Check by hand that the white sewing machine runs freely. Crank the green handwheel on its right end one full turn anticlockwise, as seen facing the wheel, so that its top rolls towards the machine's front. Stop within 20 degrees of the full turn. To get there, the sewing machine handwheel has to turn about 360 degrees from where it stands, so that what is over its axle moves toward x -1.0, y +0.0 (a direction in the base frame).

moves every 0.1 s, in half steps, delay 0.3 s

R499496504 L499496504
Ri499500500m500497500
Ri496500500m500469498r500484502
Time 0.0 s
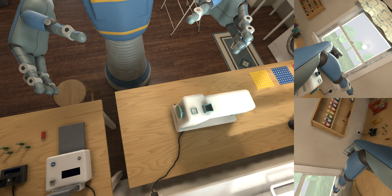C569 R445588310577506436439537430153t526483696i537667699m507668700r478668694e323538415 L565586346458495409409501542153t526517696i537333699m507332700r478331694e629549488

Ri493500499m501431477r500434490
R498498501i492500499m503416440r502408454
R498498501i494501499m503442434r504425417
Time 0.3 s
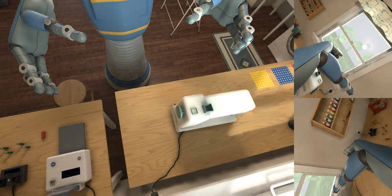C569 R445588310577506436439537430153t526483696i537667698m507667700r478668694e323537415 L565586346458495409409501542153t526517696i537333699m507332700r478331694e629549488

Rm502477456r504468430
Ri499500500m501495483
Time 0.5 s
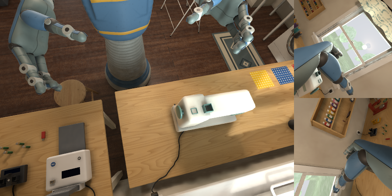C569 R445588310577506436439537430138t526483696i533666698m507628694r478639695e323537415 L565586346458495409409501542153t526517696i537333699m507332700r478331694e629549488

Rm501499491r500500491
Rt500501500i500499500m500500493r500500497
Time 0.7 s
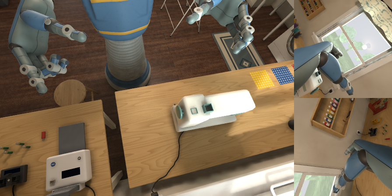C569 R445588310577506436439537430112t526483696i528667697m510575642r480570643e323538415 L565586346458495409409501542153t526517696i537333699m507332700r478331694e629549488

R508504502502500499500t500509502i500491503
R520516501509498496500t500515502i500487502
